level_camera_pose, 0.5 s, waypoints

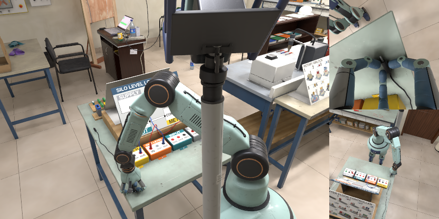R -161 908 716, 9 100 5, -91 6 41, 18, tips 0 -17 131, 16 10 131, -15 5 130. Base. Camera 907, -1 54 84, 100 2 0
R460727429509600505409506541018t500500500i500500500m500500500 B500500500

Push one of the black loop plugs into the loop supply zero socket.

R459722429511599502410509544021t500498501i500500502m499503502
